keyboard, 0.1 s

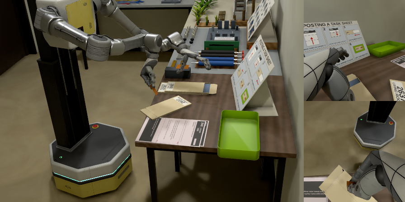R -65 887 1713, 27 68 -69, -61 67 42, 0, tips 17 40 134, 19 53 135, 7 48 70, -11 45 62. L 156 896 1859, -5 82 -57, -89 22 39, 104, tips 6 39 115, 25 -142 112, 7 -143 112, -12 -143 109. Base. Camera 1000, -4 49 87, 100 7 0

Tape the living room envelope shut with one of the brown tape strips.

R> f2 s7 q6
